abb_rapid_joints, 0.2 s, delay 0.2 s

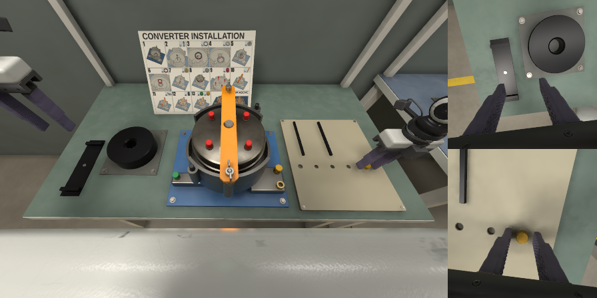R joints 76 81 -94 94 86 -72 15, 399 -492 15, 0 0 -100, -1 -100 0, 38. L joints 91 75 -80 99 92 -101 23, 425 437 192, 0 0 -100, -1 -100 0, 60. Torso joints 338. Base. Head 0 57. Camera 140 0 520, 54 0 -84, 0 -100 0
T_ROB_R: MoveAbsJ [75.6,80.5,-94.4,94.2,86.1,-71.5,14.9], vmax, fine, tool0;
T_ROB_R: g_MoveTo 38.5;
T_ROB_L: MoveAbsJ [90.8,75.4,-79.8,98.7,92.0,-100.9,23.0], vmax, fine, tool0;
T_ROB_L: g_MoveTo 59.9;
Set_torso [338.5];
Set_base [0.0,0.0,0.0];
Set_head [-0.1,57.3];

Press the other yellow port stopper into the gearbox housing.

T_ROB_R: MoveAbsJ [75.5,80.6,-94.4,94.3,86.0,-71.4,15.0], vmax, fine, tool0;
T_ROB_R: g_MoveTo 10.5;
Set_base [0.1,0.0,0.0];
Set_head [0.0,57.3];
